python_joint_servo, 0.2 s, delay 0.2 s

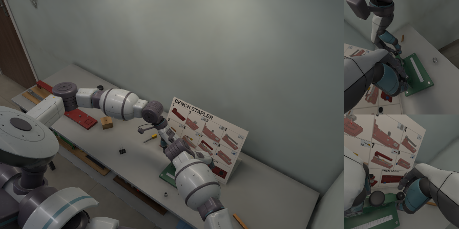R joints 107 66 -82 125 46 -93 95, 667 -329 114, 0 -1 -100, 80 -60 0, 33, tips 21 31 153, 34 84 154, 9 85 155. L joints 111 23 -85 98 89 -56 -15, 669 -169 112, 1 0 -100, -6 100 0, 16, tips 26 -40 153, 34 -76 154, 8 -77 155. Torso joints 392. Base. Camera -37 -653 1250, 58 40 -71, 58 -82 1
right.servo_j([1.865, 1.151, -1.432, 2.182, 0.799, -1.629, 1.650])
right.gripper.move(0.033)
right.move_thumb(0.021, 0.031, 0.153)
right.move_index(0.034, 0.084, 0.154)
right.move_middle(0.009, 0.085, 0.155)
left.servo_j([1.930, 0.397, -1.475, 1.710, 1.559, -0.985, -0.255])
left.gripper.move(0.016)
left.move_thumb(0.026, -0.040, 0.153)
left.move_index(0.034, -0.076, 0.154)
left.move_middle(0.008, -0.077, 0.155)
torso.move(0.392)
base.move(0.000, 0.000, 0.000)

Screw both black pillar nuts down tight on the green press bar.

right.servo_j([1.865, 1.150, -1.432, 2.179, 0.800, -1.627, 1.648])
right.move_thumb(0.022, 0.031, 0.153)
left.servo_j([1.897, 0.269, -1.401, 1.453, 1.911, -1.310, -1.054])
left.gripper.move(0.000)
left.move_thumb(0.018, -0.060, 0.146)
left.move_index(0.032, -0.066, 0.152)
left.move_middle(0.008, -0.068, 0.151)
